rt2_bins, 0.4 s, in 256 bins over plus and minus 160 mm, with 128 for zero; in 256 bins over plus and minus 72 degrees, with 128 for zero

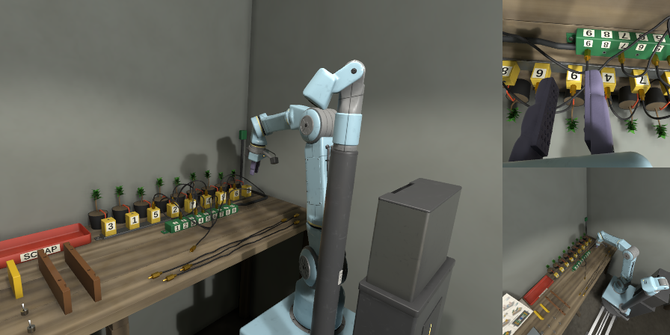R 488 -124 213, 20 -2 -98, -29 95 -8, 24. Base. Camera -342 725 510, 68 -69 -23, -70 -71 5

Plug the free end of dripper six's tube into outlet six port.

0 116 165 119 120 148 184 169 128 128 128
